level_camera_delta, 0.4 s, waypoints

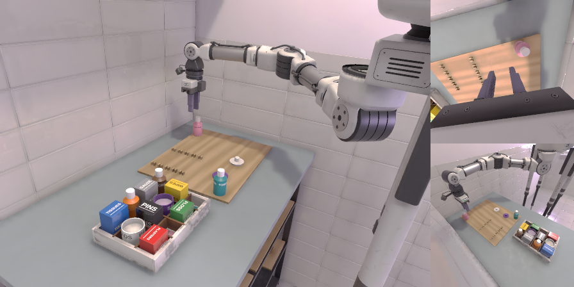R -65 404 1148, 0 100 0, 47 0 89, 31. Base. Camera 562, 2 44 90, 100 -6 0

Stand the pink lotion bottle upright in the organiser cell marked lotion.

R516536564500499499500 B500500500
